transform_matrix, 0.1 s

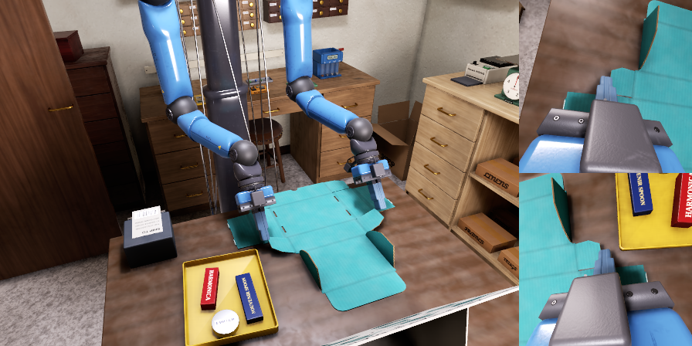R 556 -94 902, 65 -1 -76, -3 -100 -1, 0. L 567 253 902, 66 -3 -75, -3 -100 2, 0. Base. Camera 1208 -308 1536, -80 26 -54, 34 94 -5
right matrix: 0.758 -0.033 0.652 0.556 -0.033 -0.999 -0.012 -0.094 0.652 -0.013 -0.758 0.902; gripper: 0.000
left matrix: 0.755 -0.025 0.655 0.567 -0.007 -1.000 -0.030 0.253 0.656 0.018 -0.755 0.902; gripper: 0.000
base: 0.000 0.000 0.000

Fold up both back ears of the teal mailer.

right matrix: 0.756 -0.033 0.654 0.556 -0.057 -0.998 0.015 -0.094 0.652 -0.049 -0.756 0.899
left matrix: 0.757 -0.034 0.652 0.566 0.010 -0.998 -0.063 0.253 0.653 0.054 -0.755 0.898
